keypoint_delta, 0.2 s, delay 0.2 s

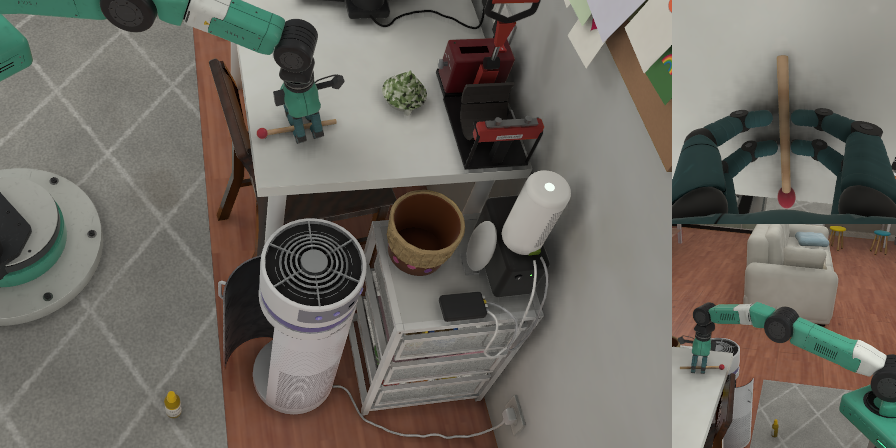R 82 1310 1089, 13 99 4, 32 0 -95, 17, tips 18 -18 129, 18 15 128, -18 15 128, -18 -15 128. Camera 1982, 10 83 54, 99 -11 0

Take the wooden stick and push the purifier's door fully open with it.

R501502500498501505501501495t500499502i500504502m500505503r500495503
